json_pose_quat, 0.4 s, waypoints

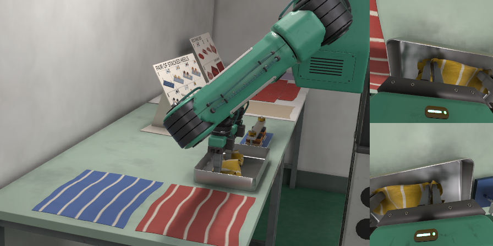R 325 -154 22, 0 -1 -100, -4 -100 1, 7. L 334 -6 20, -1 0 -100, -3 -100 0, 6. Base. Camera 57 1608 614, 23 -94 -26, -97 -25 6
{"right": {"position": [0.325, -0.154, 0.022], "rotation": [0.003, 1.000, -0.022, 0.000], "gripper": 0.007}, "left": {"position": [0.334, -0.006, 0.020], "rotation": [0.002, 1.000, -0.015, -0.004], "gripper": 0.006}, "base": [0.000, 0.000, 0.000]}

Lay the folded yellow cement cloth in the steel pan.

{"right": {"position": [0.325, -0.151, 0.020], "gripper": 0.008}, "left": {"position": [0.333, -0.009, 0.018], "rotation": [0.004, 1.000, -0.015, -0.001], "gripper": 0.001}}
